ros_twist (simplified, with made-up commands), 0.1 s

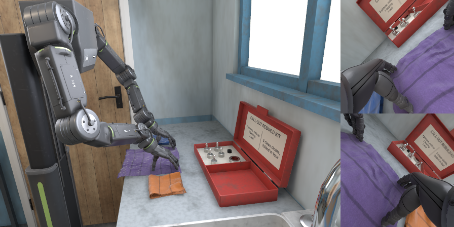R 382 -53 12, 1 0 -100, 100 8 1, 81, tips 13 -11 103, 18 89 104, 4 90 105, -10 90 102, -24 88 86. L 395 141 12, 1 0 -100, -100 0 -1, 81, tips 13 11 103, 18 -88 105, 3 -90 105, -11 -90 103, -23 -85 87. Base. Camera 348 -926 514, 8 96 -28, 99 -9 -5

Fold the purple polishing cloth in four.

right_twist: {linear: {x: 0.033, y: -0.004, z: -0.001}, angular: {x: 0.01, y: 0.08, z: 0.10}}
right_gripper: {position: 0.081}
right_thumb: {thumb_x: 0.000, thumb_y: 0.000, thumb_z: 0.000}
right_index: {index_x: 0.000, index_y: 0.000, index_z: 0.000}
right_middle: {middle_x: 0.000, middle_y: 0.000, middle_z: 0.000}
right_ring: {ring_x: 0.000, ring_y: 0.000, ring_z: 0.000}
right_little: {little_x: 0.000, little_y: 0.000, little_z: 0.000}
left_twist: {linear: {x: 0.024, y: 0.014, z: -0.001}, angular: {x: 0.00, y: 0.00, z: 0.00}}
left_gripper: {position: 0.081}
left_thumb: {thumb_x: 0.000, thumb_y: 0.000, thumb_z: 0.000}
left_index: {index_x: 0.000, index_y: 0.000, index_z: 0.000}
left_middle: {middle_x: 0.000, middle_y: 0.000, middle_z: 0.000}
left_ring: {ring_x: 0.000, ring_y: 0.000, ring_z: 0.000}
left_little: {little_x: 0.000, little_y: 0.000, little_z: 0.000}
cmd_vel: {linear: {x: 0.000, y: 0.000}, angular: {z: 0.00}}
